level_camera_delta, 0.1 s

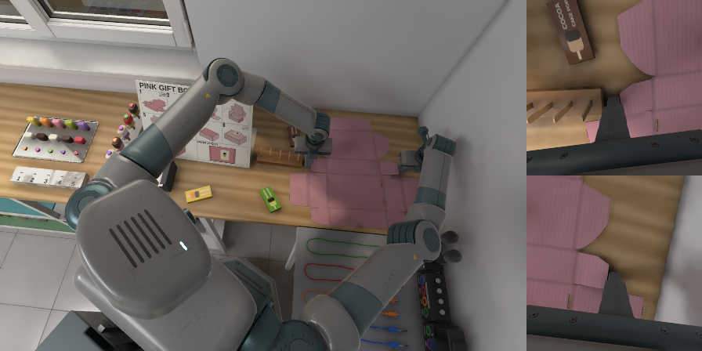R 543 1038 517, 1 98 20, 100 0 -5, 0. L 174 1040 541, 0 100 0, 100 0 -5, 0. Base. Camera 1056, 0 90 43, 100 0 0

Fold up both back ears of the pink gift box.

R490494499500500500501 L511493499500500500501 B500500500
